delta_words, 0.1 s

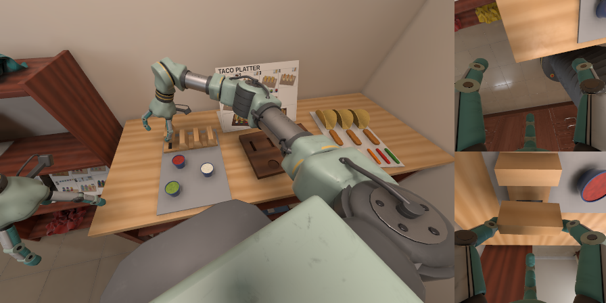R -277 436 479, -37 93 -7, -28 -18 -94, 91, tips 0 -59 147, 47 31 147, -39 23 147. L -398 386 108, 0 100 0, 88 0 48, 142, tips 0 82 147, 71 -41 147, -71 -41 147. Base. Head -29 50. Camera 554, 0 77 64, 100 0 0

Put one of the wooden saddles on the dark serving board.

R right 58 up 23 near 2 ccw 1 close 15t500507500i493492500m500500500 L right 0 tipaway 0 B500500500
